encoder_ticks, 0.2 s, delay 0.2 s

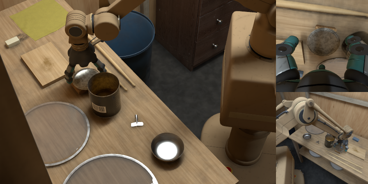R joints -11 62 132 0 90 -102, 689 130 80, 0 0 -100, -39 92 0, 122, tips 0 -71 119, 62 36 120, -62 36 120. Torso joints 154. Camera 303 1095 1177, 12 -62 -77, -99 -16 -2
1921,2753,3546,2048,3075,891,122,0,-71,119,62,36,120,-62,36,120,154

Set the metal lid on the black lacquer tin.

1917,2788,3579,2048,3075,895,122,0,-72,120,62,36,120,-62,35,120,154
